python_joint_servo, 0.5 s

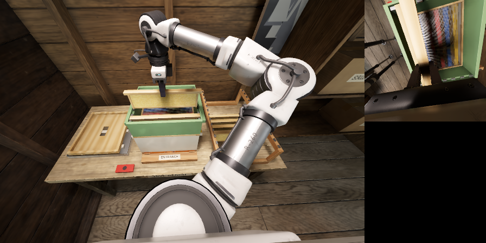R joints 51 114 -75 103 -63 98 -32, 686 53 425, 0 0 -100, 100 -1 0, 21. Torso joints 685. Base. Camera 248 -4 733, 65 -4 -76, -5 -100 0
arm.servo_j([0.886, 1.992, -1.301, 1.804, -1.094, 1.712, -0.552])
arm.gripper.move(0.021)
torso.move(0.685)
base.move(0.000, 0.000, 0.000)

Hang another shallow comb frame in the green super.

arm.servo_j([0.895, 1.919, -1.390, 1.901, -1.183, 1.619, -0.517])
arm.gripper.move(0.000)
